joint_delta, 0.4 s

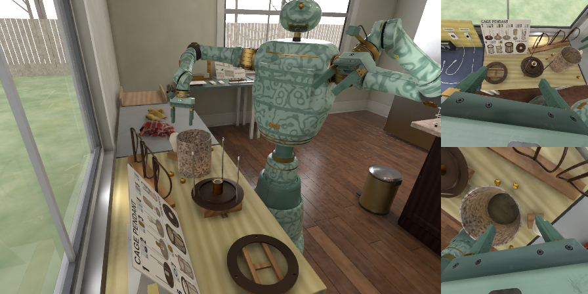R joints 111 72 -124 114 -116 73 -2, 424 -359 252, 17 8 -98, 41 -91 0, 84. L joints 59 78 -19 126 -108 91 -25, 415 292 531, 59 -45 -68, -67 -73 -10, 110. Torso joints 425. Base. Camera 1169 539 698, -68 -58 -45, -66 75 2

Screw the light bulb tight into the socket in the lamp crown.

R451549480389527524172500 L499500499500499499500500 B500500500
